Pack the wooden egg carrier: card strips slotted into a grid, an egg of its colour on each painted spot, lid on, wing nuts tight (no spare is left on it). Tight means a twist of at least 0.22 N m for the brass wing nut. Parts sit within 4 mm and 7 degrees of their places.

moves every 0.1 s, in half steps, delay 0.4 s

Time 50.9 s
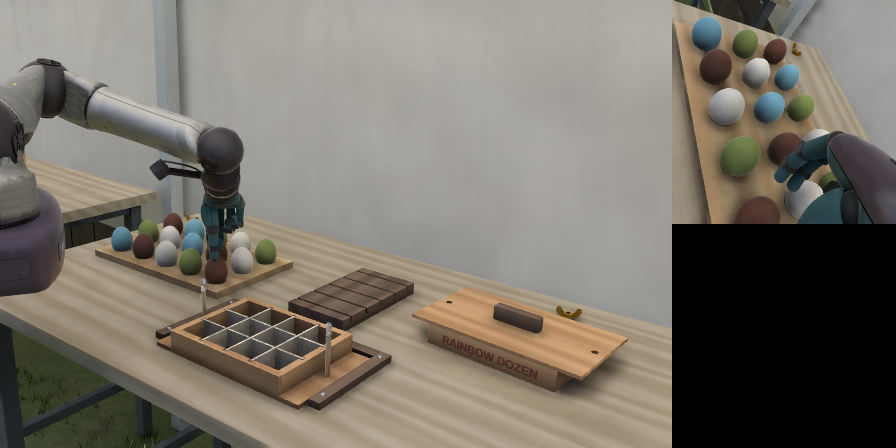C517 R446607560500600500485500599051t515514624i523579625m506580625r490540566l479539559e374535560

Rt500504500i500495500m500495500
Rt500499500i500495500m500495500
Rt499500500i500499500m500499500
Rt500505499i500499499m500499499r500500499
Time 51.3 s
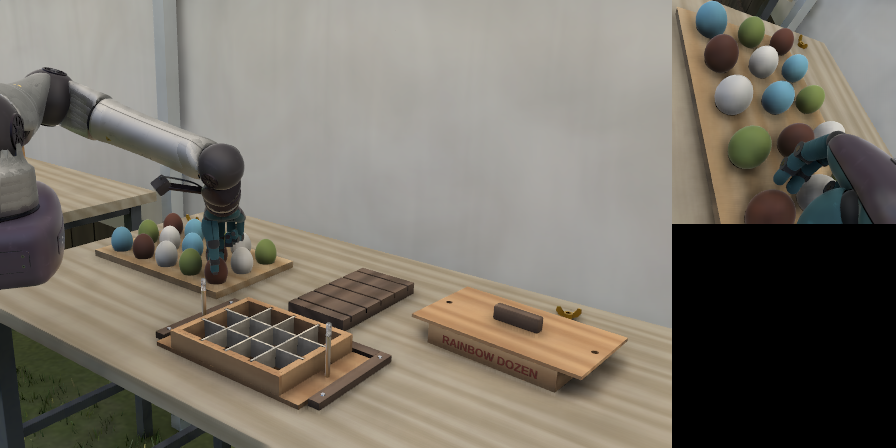C517 R447613560500600499485500599043t515518624i523576625m506576625r490540566l479539559e375539560

R499500496t501512498i500497499m500498499r500500497l500501498
Rt501513498i500495499m500496499l501500497
R500498498m500495499r500500497l501500497
R500492498i499494499m500494498r500500497l501500497
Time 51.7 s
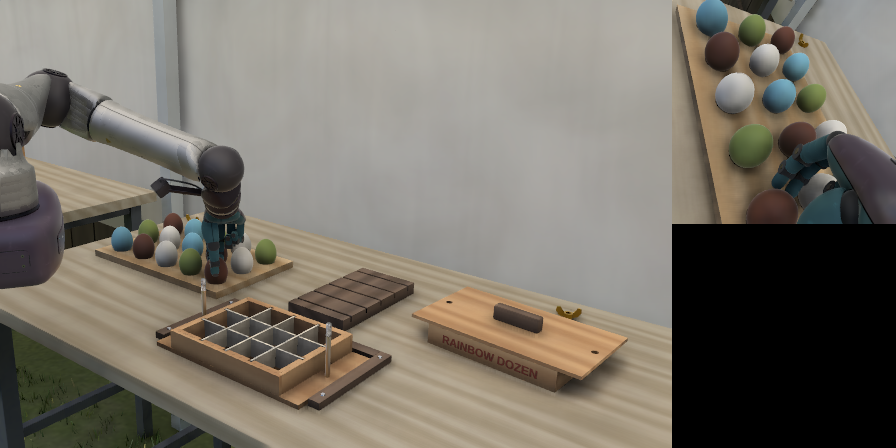C517 R447614560500600500485500599040t515517625i524572626m506573626r490540566l479539559e375539560

R499478496r500500497
R503464487r500500497l500500498
R515448458500500502500r500500497l500500498
R532444423e568440501
